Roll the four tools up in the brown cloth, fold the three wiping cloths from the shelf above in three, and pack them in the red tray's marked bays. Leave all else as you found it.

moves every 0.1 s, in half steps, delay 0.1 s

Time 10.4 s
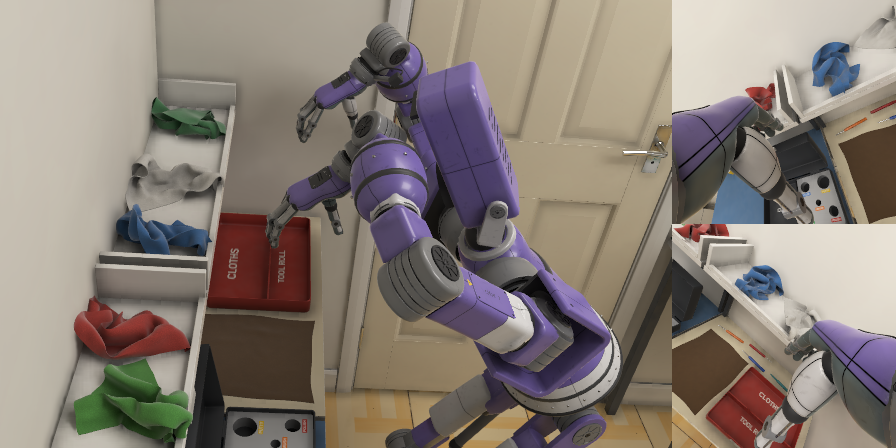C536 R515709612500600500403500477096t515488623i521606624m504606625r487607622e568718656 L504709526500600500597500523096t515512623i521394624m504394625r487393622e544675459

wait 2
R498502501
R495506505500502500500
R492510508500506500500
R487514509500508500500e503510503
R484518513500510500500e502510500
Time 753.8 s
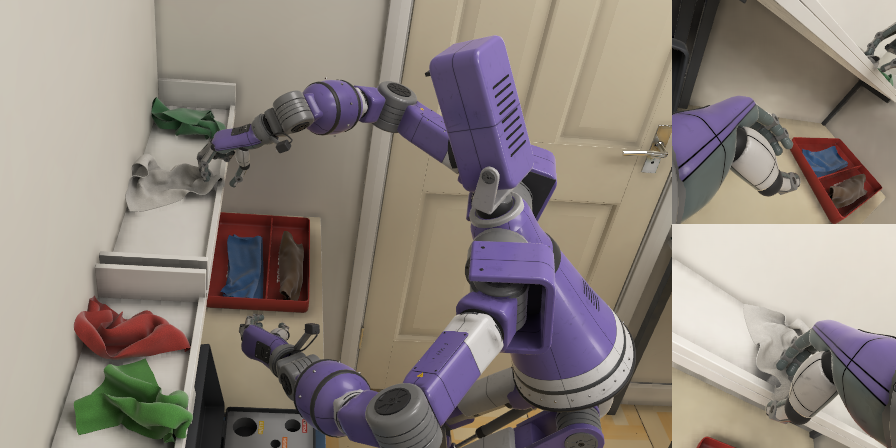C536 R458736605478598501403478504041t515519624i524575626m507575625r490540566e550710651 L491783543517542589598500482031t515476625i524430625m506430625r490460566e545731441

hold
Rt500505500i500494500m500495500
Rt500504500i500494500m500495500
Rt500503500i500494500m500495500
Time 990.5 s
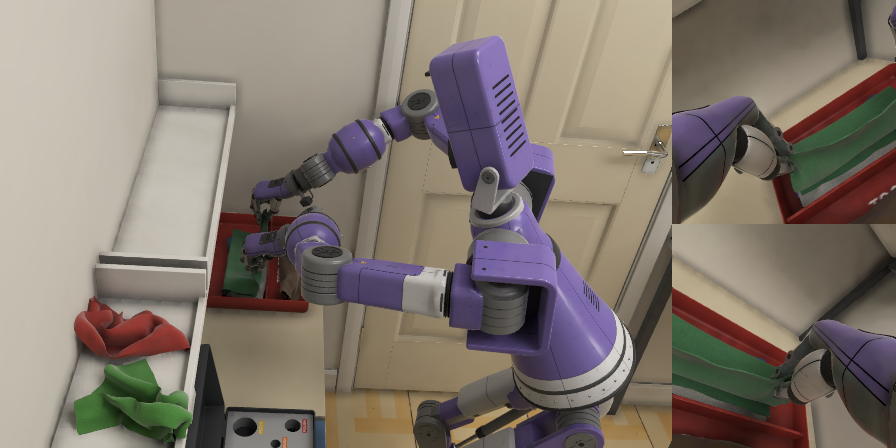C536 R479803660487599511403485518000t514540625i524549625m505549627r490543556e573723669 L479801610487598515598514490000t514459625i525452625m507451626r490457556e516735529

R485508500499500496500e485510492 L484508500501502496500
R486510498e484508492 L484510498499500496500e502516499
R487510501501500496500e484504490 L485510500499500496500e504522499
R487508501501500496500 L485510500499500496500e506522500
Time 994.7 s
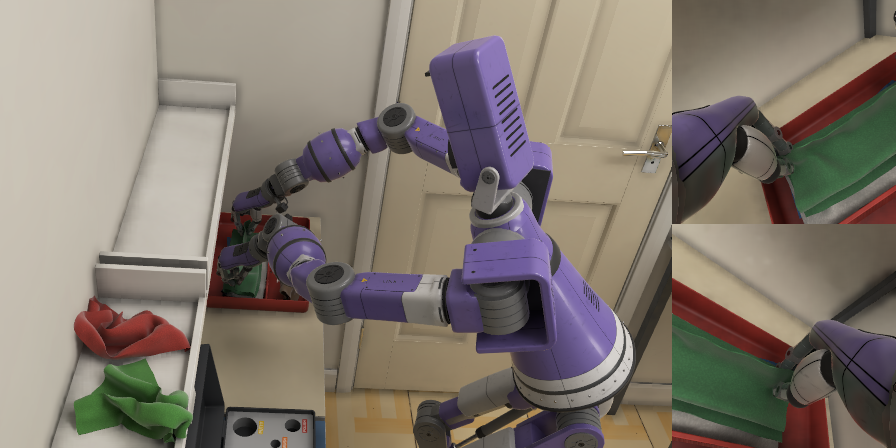C536 R469813660499600509402497518002t515539624i524555626m507556626r490541560e559728660 L467812610498599514599503490000t514461624i524446627m506445625r490459560e521749532

Rt500492501i499508500m500506499r500500503 Lt500508500i499491499m500492500
Rt500498500
hold
hold
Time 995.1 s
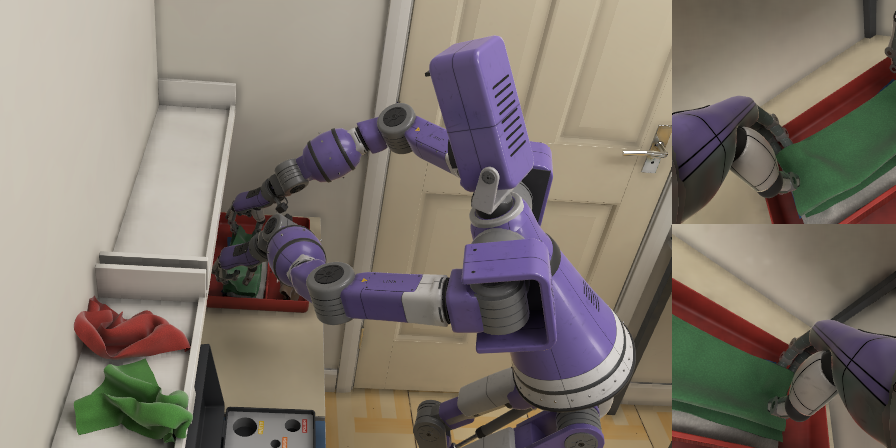C536 R469813660499600509402497518032t515523624i524570626m507571625r490540566e559728660 L467812610498599514599503490031t515476624i524430625m506430625r490460566e521749532

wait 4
R498498500
L498498500
R496494501 L498496501
R496494501500502502500 L496494501
R494492500 L496492501502500500500
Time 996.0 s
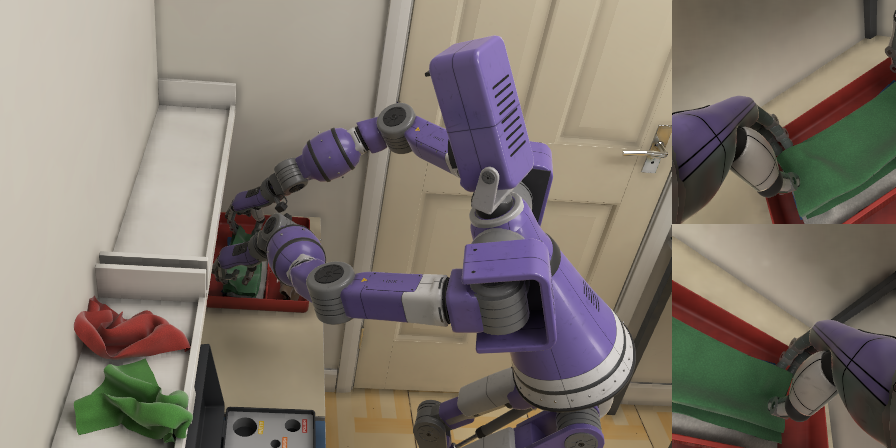C536 R469812660499600509402497519032t515523624i524570626m507571625r490540566e558728660 L467811610498599514599503490031t515476624i524430625m506430625r490460566e521748532

R494494500 L494492499
R492492500 L494492500
R492494500 L492494500
R490494499 L494494500
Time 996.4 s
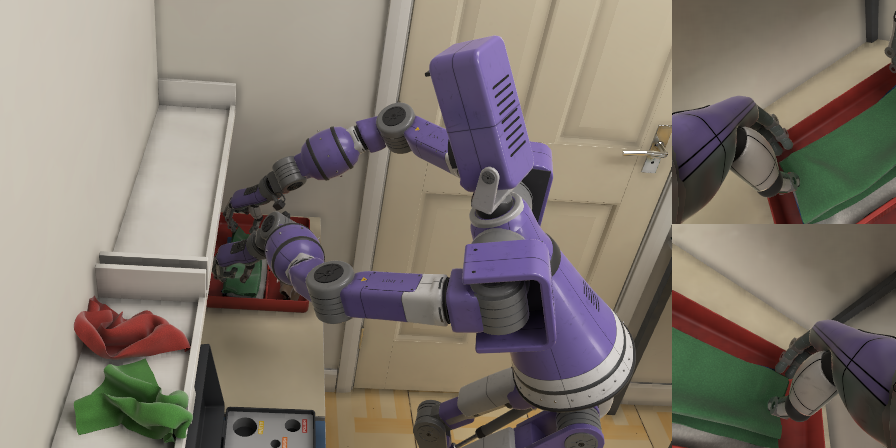C536 R467810660498600509402496519032t515523624i524570626m507571625r490540566e558728659 L466809610498599515599503490031t515476624i524430625m506430625r490460566e521748532

R490496499 L494494500
R490494499 L492494500
R492494500502500500500 L492494500
R492494500 L492494500
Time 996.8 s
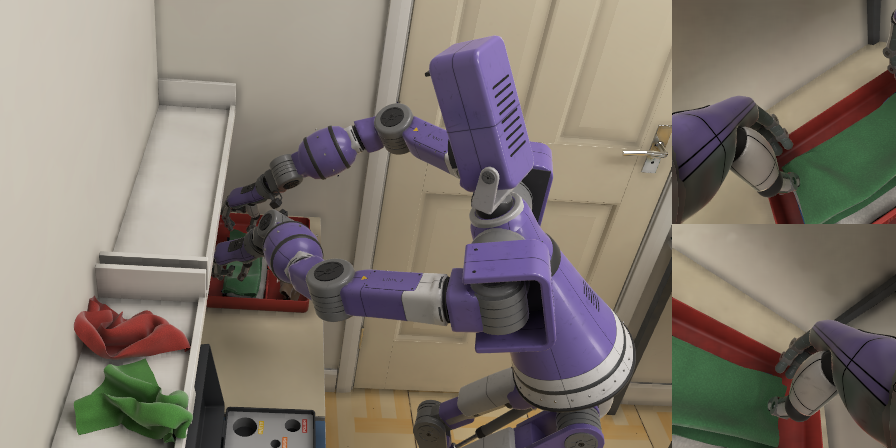C536 R465809660498600509402496519032t515523624i524570626m507571625r490540566e557728658 L464808610498599515599503490031t515476624i524430625m506430625r490460566e520747532

R492494500 L494492500500500502500
R492492500 L496492501
R492492500500500502500 L496492501
R492492498 L494492499
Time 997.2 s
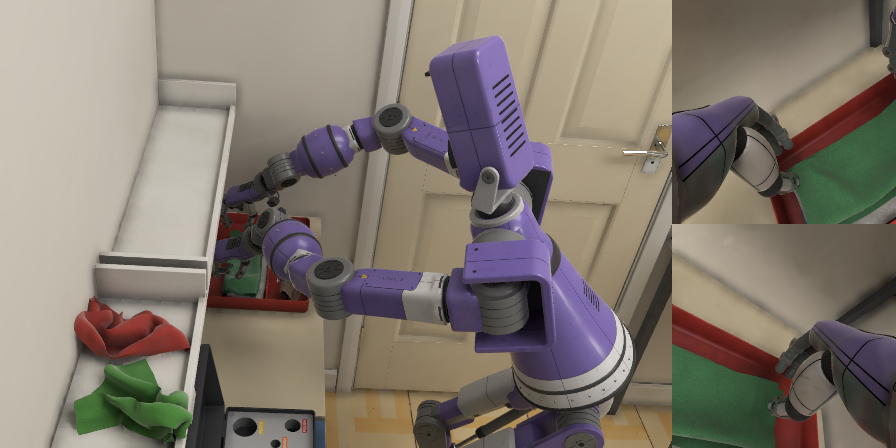C536 R464808660498600510402496519032t515523624i524570626m507571625r490540566e556728657 L463807610497599514599504490031t515476624i524431625m506430625r490460566e520746533

R494492499 L494492499500500502500
R494492500 L496494499
R496494501 L498496501
L498496501
